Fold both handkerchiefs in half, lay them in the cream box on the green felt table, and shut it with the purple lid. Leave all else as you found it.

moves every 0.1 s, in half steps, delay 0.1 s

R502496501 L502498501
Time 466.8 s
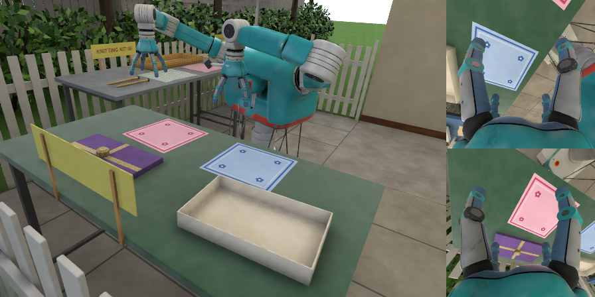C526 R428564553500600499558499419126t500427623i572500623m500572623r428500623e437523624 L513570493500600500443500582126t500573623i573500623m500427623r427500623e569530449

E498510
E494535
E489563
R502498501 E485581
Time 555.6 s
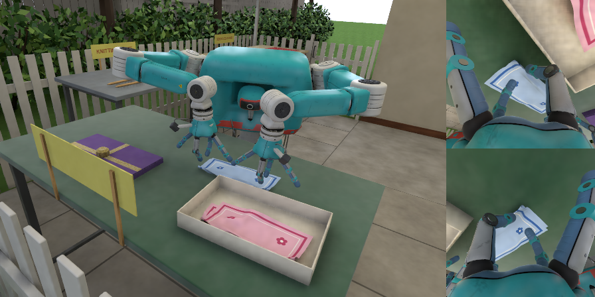C526 R492610455505600498547500588025t500480623i596500608m500519623r407500611e426546492 L535609427496600502453500412026t500520623i596500609m500480623r404500609e605555451

R500504502 L500502502
hold
hold
hold
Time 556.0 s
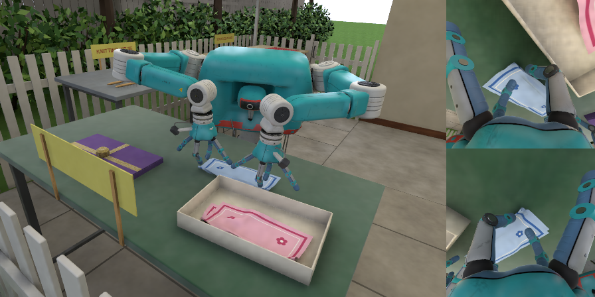C526 R492611455505600498547500588025t500480623i596500608m500519623r407500611e426547492 L535610427496600502453500412026t500520623i596500609m500480623r404500609e605555451

R500498500500498500500 L500498502
R497506497500494500500 L503506503500496500500
R496516493500492500500 L506516507500492498500
R497518495500494500500 L505520505500492500500
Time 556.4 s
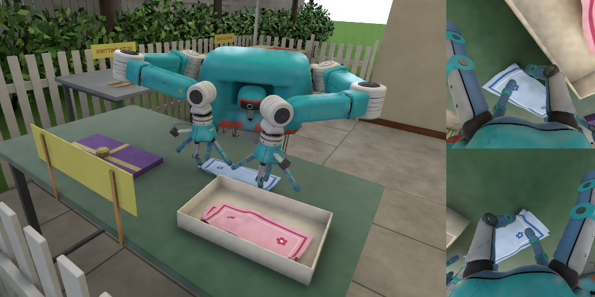C526 R491613454505600498544500590025t500480623i596500608m500519623r407500611e427548492 L536612427497600502455500411026t500520623i596500609m500480623r404500609e606556451

R497516497 L503518503500496500500
R500516500498498500500 L501516504500498500500
R500514502 L498514502
R500506502500500500500 L500508502
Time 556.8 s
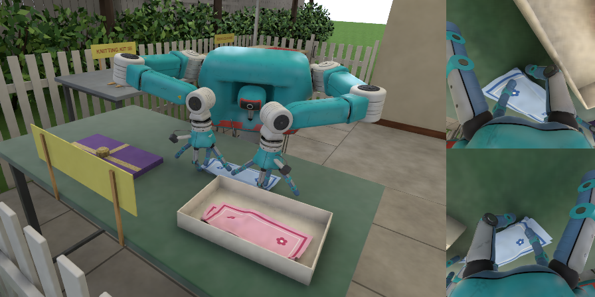C526 R491617453505600498542500591025t500480623i596500608m500519623r407500611e427551492 L536617428496600502457500410026t500520623i596500609m500480623r404500609e606558451

hold
hold
hold
hold
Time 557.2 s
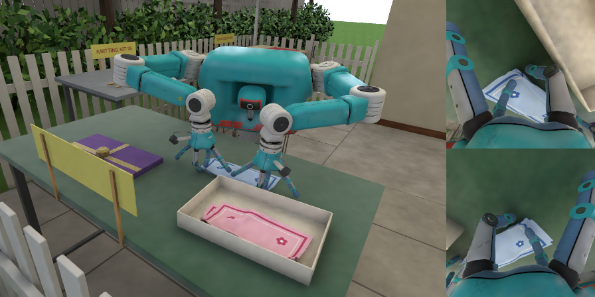C526 R491617453505600498542500591025t500480623i596500608m500519623r407500611e427551491 L536617428496600502457500410026t500520623i596500609m500481623r404500609e606558451

hold
hold
hold
Rt500504500m500496500r497500497 Lt500496500m500504500
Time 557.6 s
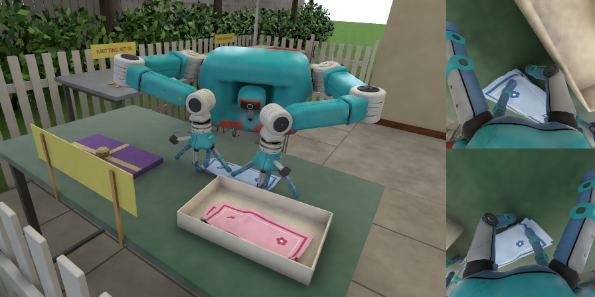C526 R491617453505600498542500591025t500480623i596500608m500519623r407500611e427551491 L536617428496600502457500410026t500520623i596500609m500481623r404500609e606558451

Rt500505500 Lt500495500
Rt500505500m500495500 Lt500495500m500505500
Rt500505500m500495500 L500498500t500495500m500505500
Rt500505500m500495500 Lt500495500m500505500
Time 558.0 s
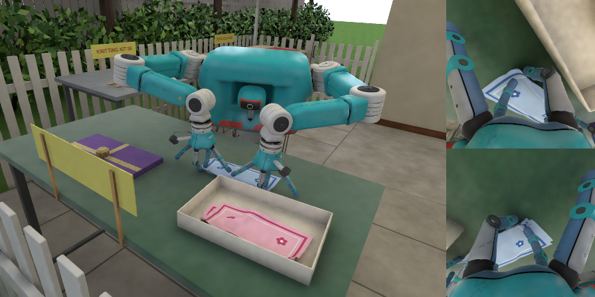C526 R491617453505600498542500591015t500486623i596500608m500515623r407500612e427551491 L536617428496600502457500410016t500514623i596500609m500484623r404500609e606558451

Rt500505500m500495500 Lt500495500m500505500
Rt500505500m500495500 Lt500495500m500506500
Rt500505500m500495500 Lt500495500m500506500
Rt500505500m500495500 Lt500495500m500506500
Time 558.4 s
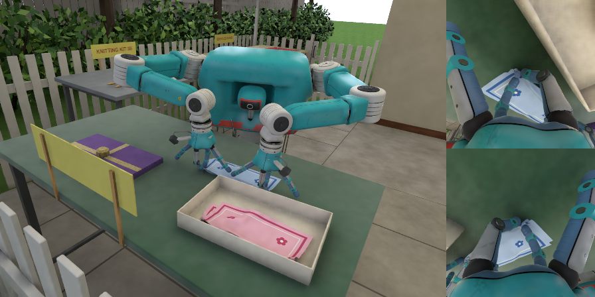C526 R491617453505600498542500591003t500492623i596500608m500509623r407500612e427551491 L536617428496600502457500410005t500508623i596500609m500489624r404500609e606558451

Rt500505500m500494500 Lt500495500m500506499
Rt500505500m500494501 Lt500495500m500507499
Rt500506499m500492501 Lt500495500m500507501
Rm500491499 Lt500497498m500505497
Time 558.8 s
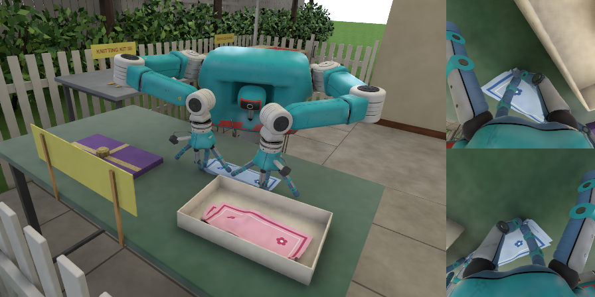C526 R491617453505600498542500591000t500494626i596500608m500506626r407500612e427551491 L536616428496600502457500410000t500505625i596500609m500492626r404500609e606558451

R500500500t500509495i499500501m500488495r497500498 Lt500491495i499500501m500512493r501500501
Rt500514492i498500502m500482491r499500500 Lt500486492i495500504m500517489r504500503
Rt500516491i495500504m500479489r503500502 Lt500486492m500519489r507500505
Ri495500504r506500505 Li495500504
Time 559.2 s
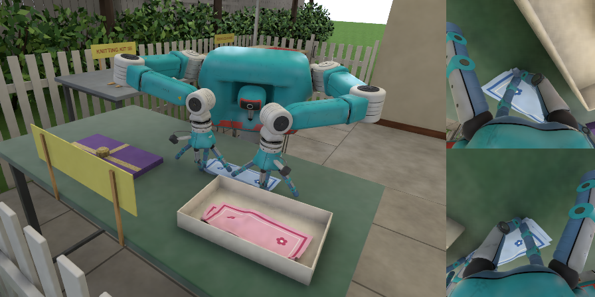C526 R491617453505600498542500591000t500493626i594500610m500504627r407500612e427551491 L536617428496600502457500410000t500505625i592500612m500492625r408500612e606558451

Ri495500504m500480489r506500505 Li495500504r505500504
Ri495500504r504500503 Li495500504r506500504
Ri494500504 Li494500504
Ri494500504 Li494500504r506500504
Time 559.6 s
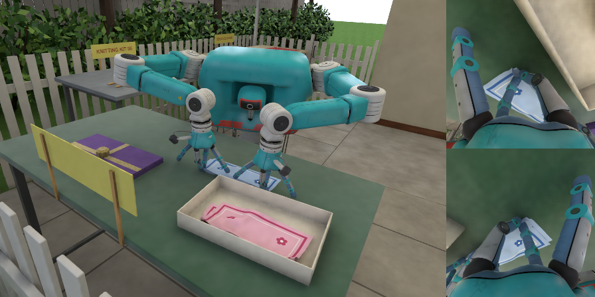C526 R491617453505600498542500591000t500492626i588500615m500504627r414500617e427551491 L536617428496600502457500410000t500505625i587500616m500492625r415500616e606558451

Ri494500504 Li494500504r506500503
Ri494500503r501500501 Li494500503r506500503
Ri494500503 Li496500502r506500503
Ri494500503 Lr505500502
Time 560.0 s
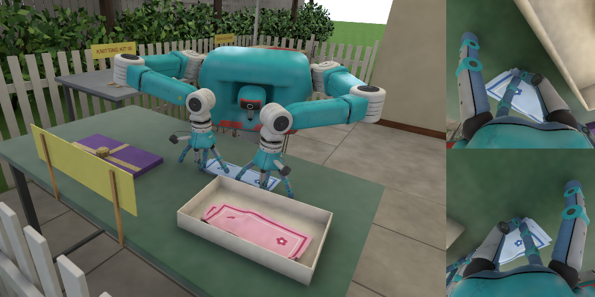C526 R491617453505600498542500591000t500492626i580500619m500504627r415500618e427551491 L536617428496600502457500410000t500505625i580500620m500492625r421500620e606558451

Li497500501
Ri496500502 Lr502500501
Li497500501
R500492502 L500492500i498500501
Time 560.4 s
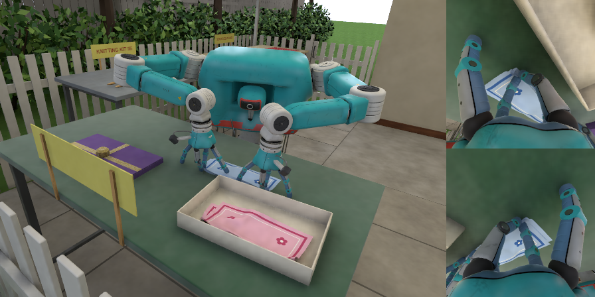C526 R491617453505600498542500591000t500492626i576500621m500504627r415500618e427551491 L536617428496600502457500410000t500505625i577500621m500492625r424500621e606558451

R500478502 L500478500
R502468502 L500468500
R501470504 L500468502
R501480504 L500476502
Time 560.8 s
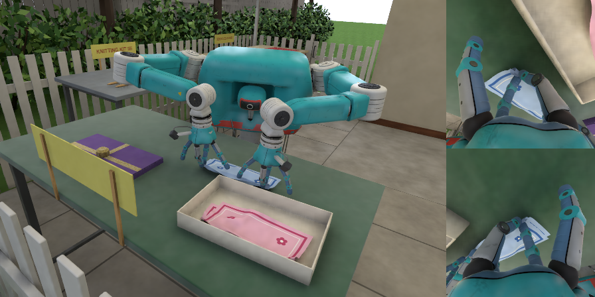C526 R491612454505600498542500591000t500492626i576500622m500504627r415500618e427548492 L536612427496600502457500410000t500505625i576500622m500492625r424500622e606556451

R500488502 L498486502
hold
hold
hold
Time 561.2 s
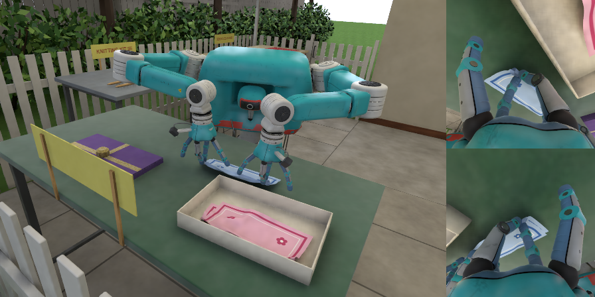C526 R491611454505600498542500591000t500492626i576500622m500504627r415500618e426548492 L536610427496600502457500410000t500505625i576500622m500492625r424500622e606555451

hold
hold
hold
hold
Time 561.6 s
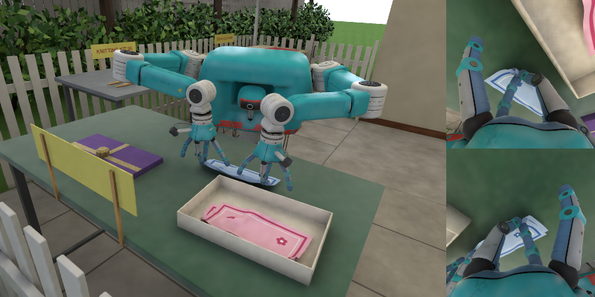C526 R491611454505600498542500591000t500492626i576500622m500504627r415500618e426548492 L536610427496600502457500410000t500505625i576500622m500492625r424500622e606555451

hold
hold
hold
hold
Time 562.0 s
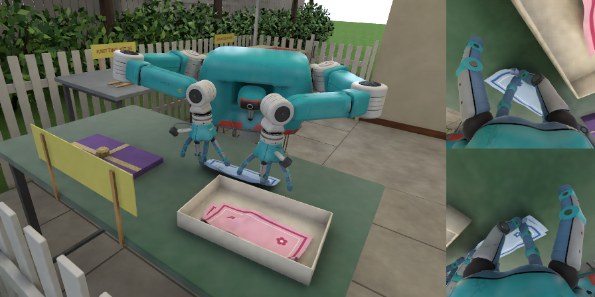C526 R491611454505600498542500591000t500492626i576500622m500504627r415500618e426548492 L536610427496600502457500410000t500505625i576500622m500492625r424500622e606555451

hold
hold
hold
hold
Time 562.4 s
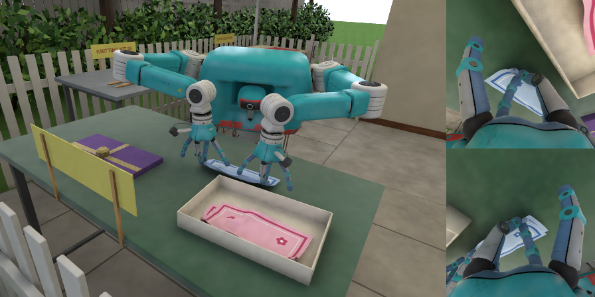C526 R491611454505600498542500591000t500492626i576500622m500504627r415500618e426548492 L536610427496600502457500410000t500505625i576500622m500492625r424500622e606555451

hold
hold
hold
hold
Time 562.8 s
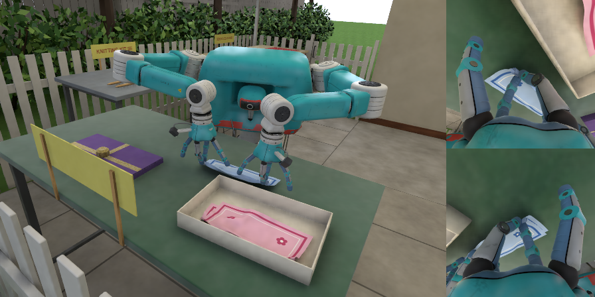C526 R491611454505600498542500591000t500492626i576500622m500504627r415500618e426548492 L536610427496600502457500410000t500505625i576500622m500492625r424500622e606555451

hold
hold
hold
hold
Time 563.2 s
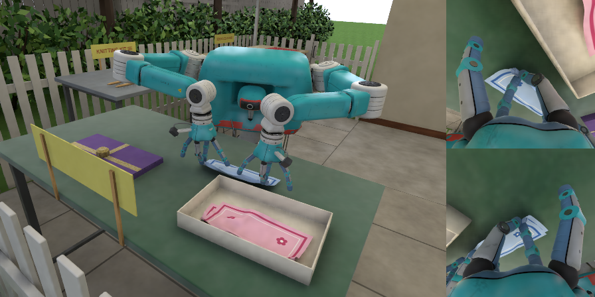C526 R491611454505600498542500591000t500492626i576500622m500504627r415500618e426548492 L536610427496600502457500410000t500505625i576500622m500492625r424500622e606555451

hold
hold
hold
hold
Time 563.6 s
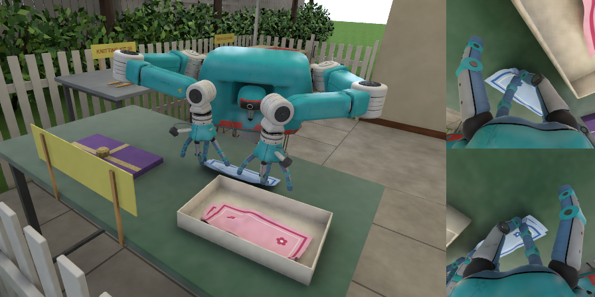C526 R491611454505600498542500591000t500492626i576500622m500504627r415500618e426548492 L536610427496600502457500410000t500505625i576500622m500492625r424500622e606555451

hold
hold
hold
hold
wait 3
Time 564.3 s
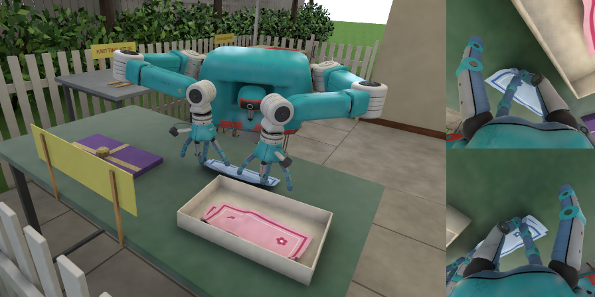C526 R491611454505600498542500591000t500492626i576500622m500504627r415500618e426548492 L536610427496600502457500410000t500505625i576500622m500492625r424500622e606555451

hold
hold
hold
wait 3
R503474505 L503474503
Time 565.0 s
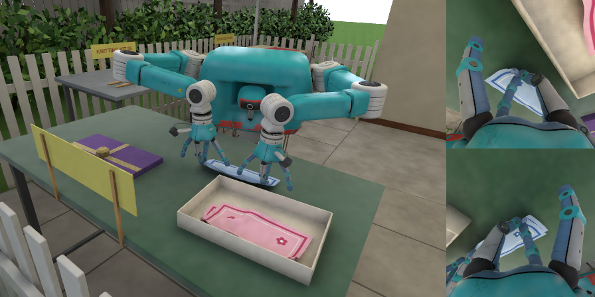C526 R491611454505600498542500591000t500492626i576500622m500504627r415500618e426548492 L536610427496600502457500410000t500505625i576500622m500492625r424500622e606555451

R504450509 L506450507
R507430513e501460506 L507430513e506484501
R507420515e504454507 L507420515e509456504
R507416515e506456507 L509418514
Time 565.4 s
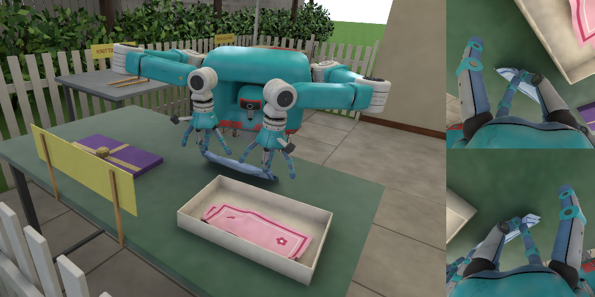C526 R492597456505600498542500591000t500492626i576500622m500504627r415500618e427540493 L537597429496600502457500410000t500505625i576500622m500492625r424500622e608548452

R507416515e504458509 L507412513
R512414510e512458506 L510414510
R521422501e522462499 L521420501
R538442479495500503500 L539440481497500503500
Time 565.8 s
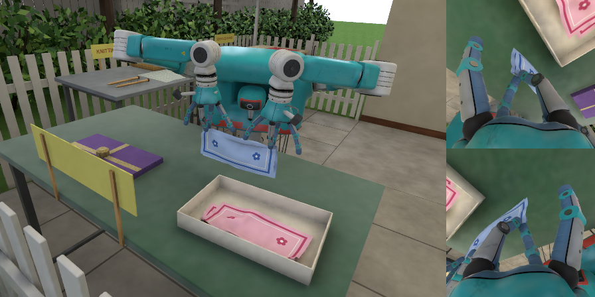C526 R495580457505600498542500591000t500492626i576500622m500504627r415500618e429531494 L540579431496600501457500410000t500505625i576500622m500492625r424500622e609538453

R554466457491498506500 L554466459491500506500
R565482444489498507500 L566484446489498507500
R565492440489500507500 L567492442489498505500
R565496440489500507500 L565494440489500505500
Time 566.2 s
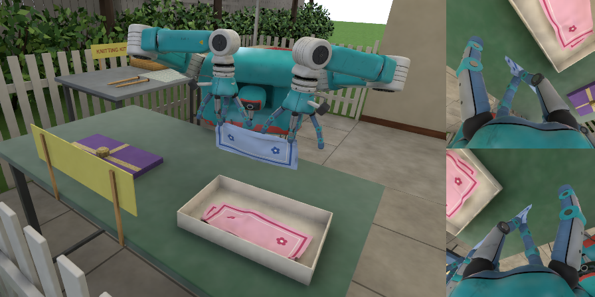C526 R508575446500600491542508591000t500492626i576500622m500504627r415500618e445528488 L553575420492600494458491410000t500505625i576500622m500492625r424500622e620537455

R560496439489500507500 L561496441489500507500
R548496438487500507500e575496485 L550498440487500507500
R533498437485498507500e562496492 L535500437485500507500
R509500441483498508500 L507500441485500507500
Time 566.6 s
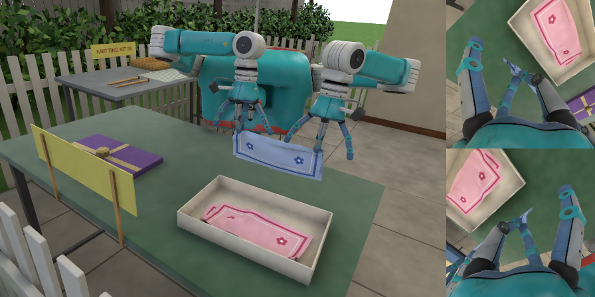C526 R519575432495598482540518590000t500493626i576500622m500504627r415500618e462528484 L564575406487598485459481411000t500505625i576500622m500492625r424500622e627539456

R488504445483500508500 L488502445485498507500
R478504456485500507500 L478504458487500507500
R480504467489500507500 L481502469489500507500
R490500484 L490500482493500504500
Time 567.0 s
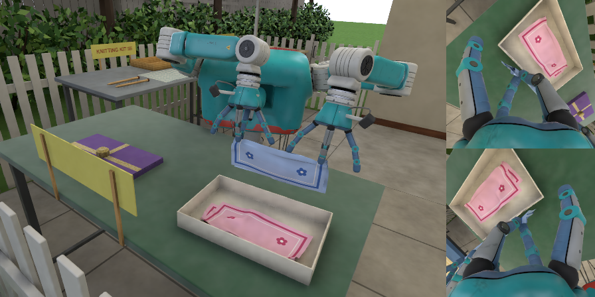C526 R515576422490596472539529587000t500493626i576500622m500504627r415500618e465529483 L560576396482595476460471413000t500505625i576500622m500492625r424500622e624541455

R497498495496500501500 L496498493
hold
hold
hold
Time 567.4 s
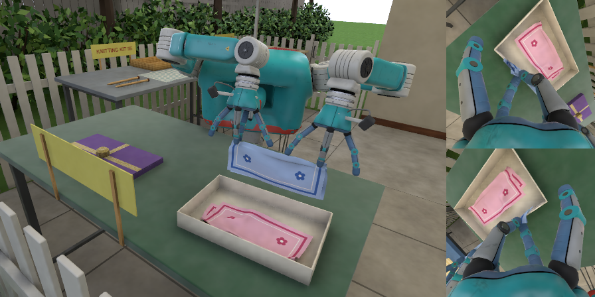C526 R515577421489595471539531587000t500493626i576500622m500504627r415500618e465530483 L560576395481595475460469413000t500505625i576500622m500492625r424500622e623541455

hold
hold
hold
hold
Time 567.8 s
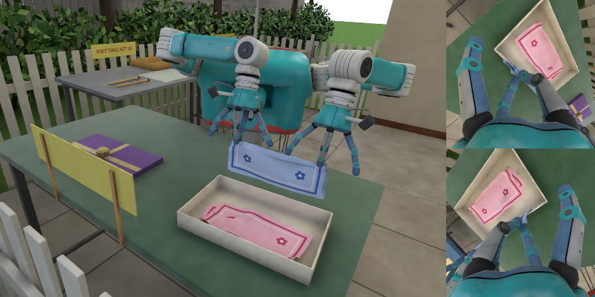C526 R515577421489595471539531587000t500493626i576500622m500504627r415500618e465530483 L560576395481595475460469413000t500505625i576500622m500492625r424500622e623541455

hold
hold
hold
hold
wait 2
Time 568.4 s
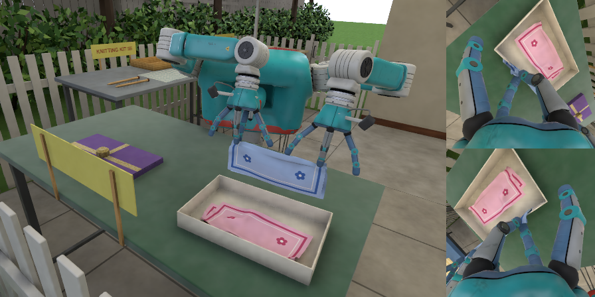C526 R515577421489595471539531587000t500493626i576500622m500504627r415500618e465530483 L560576395481595475460469413000t500505625i576500622m500492625r424500622e623541455

hold
hold
hold
hold
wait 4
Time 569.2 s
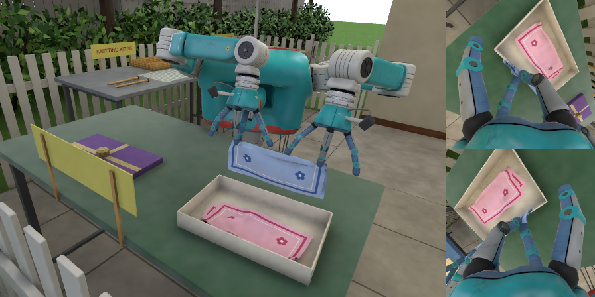C526 R515577421489595471539531587000t500493626i576500622m500504627r415500618e465530483 L560576395481595475460469413000t500505625i576500622m500492625r424500622e623541455

hold
hold
hold
hold
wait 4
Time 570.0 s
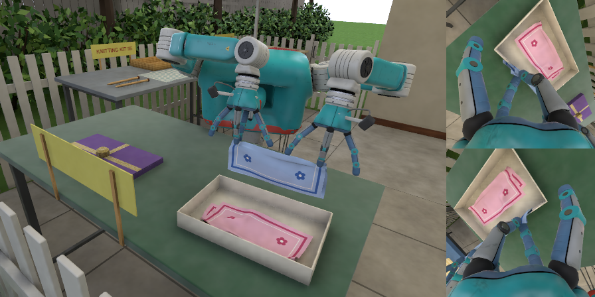C526 R515577421489595471539531587000t500493626i576500622m500504627r415500618e465530483 L560576395481595475460469413000t500505625i576500622m500492625r424500622e623541455

hold
hold
hold
R492514492497500503500 L494514493497500503500
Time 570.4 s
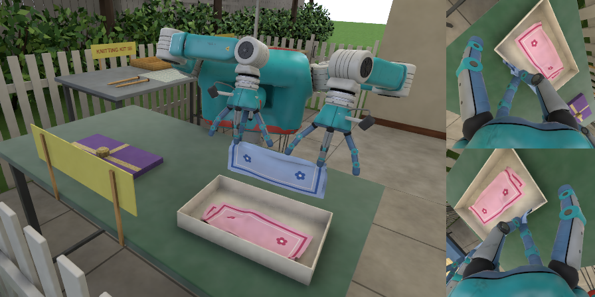C526 R515577421489595471539531587000t500493626i576500622m500504627r415500618e465530483 L560576395481595475460469413000t500505625i576500622m500492625r424500622e623541455

R486532483493500504500 L486532483493500506500
R485544477491500504500 L482544475491500506500
R482546473491500506500 L482546473489500507500
R481548471491500506500 L481546471489500507500
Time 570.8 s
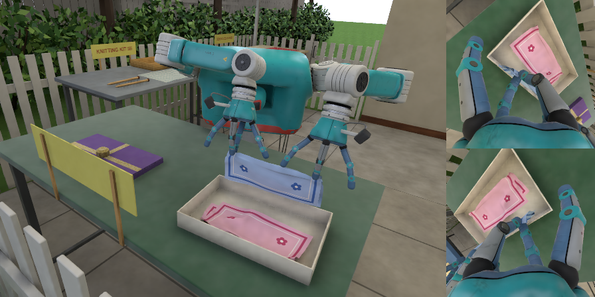C526 R511586415486593465537537585000t500493626i576500622m500504627r415500618e464534482 L556585389477592469462463416000t500505625i576500622m500492625r424500622e622546454

R480546467491500504500 L480546467491500506500
R478544464493500504500e505524495 L476544464493500504500
R475542463495500503500 L477542462493500504500
R477542462495500503500 L477542462493500504500
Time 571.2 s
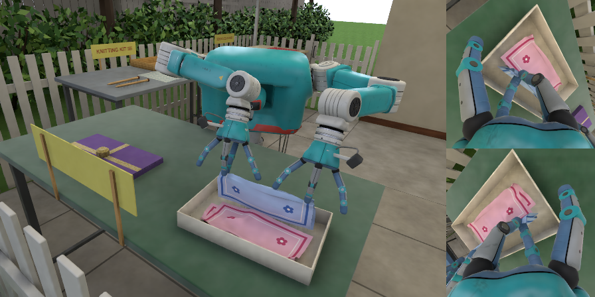C526 R507596407483590460536543583000t500493626i576500622m500504627r415500618e465540480 L551595381474590464463457418000t500505625i576500622m500492625r424500622e616553452

R477544460495500503500 L477544462495500503500
R477542460493500504500 L477542460495500503500
R475542463493500504500 L477540460493500504500
R478538464495500503500 L478538464
